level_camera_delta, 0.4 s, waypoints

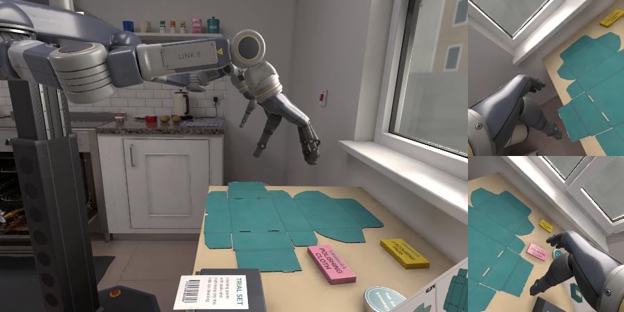R 113 160 605, -10 99 -1, 99 10 6, 96, tips 15 -12 123, 21 106 124, 4 106 125, -13 107 122, -28 104 102. L 89 162 1020, -10 99 -1, -99 -10 -6, 96, tips 15 12 123, 21 -106 124, 4 -106 125, -13 -107 122, -28 -104 102. Base. Camera 1231, 0 26 97, 100 -1 0

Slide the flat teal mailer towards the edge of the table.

R499603500t500500500i500500500 L499603500 B500500500
